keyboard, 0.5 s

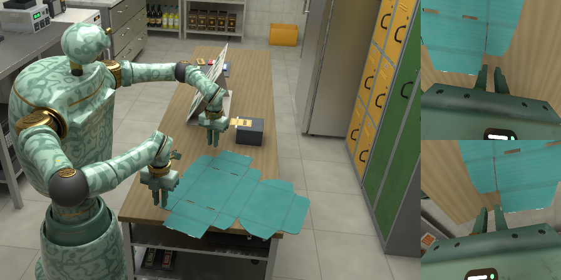R -128 805 931, 0 100 -2, 94 -1 -35, 16. L 41 803 1294, 2 100 1, -87 1 50, 16. Base. Camera 858, 2 52 85, 100 -4 0

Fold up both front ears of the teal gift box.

R> d1 f39 w5 L> a3 f40 w2
